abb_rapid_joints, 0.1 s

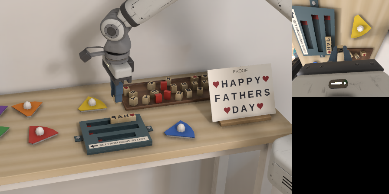R joints -40 49 80 -7 48 -40, 570 403 78, 10 -3 -99, 99 -9 10, 19. Torso joints 497. Base. Camera -492 886 743, 76 -41 -50, -47 -88 1
MoveAbsJ [-40.0,48.6,80.5,-6.6,47.7,-40.4], vmax, fine, tool0;
g_MoveTo 18.7;
Set_torso [497.4];
Set_base [0.0,0.0,0.0];

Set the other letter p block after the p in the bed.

MoveAbsJ [-44.3,49.2,79.9,-8.3,47.0,-29.0], vmax, fine, tool0;
g_MoveTo 0.0;
Set_base [-0.2,0.0,0.0];
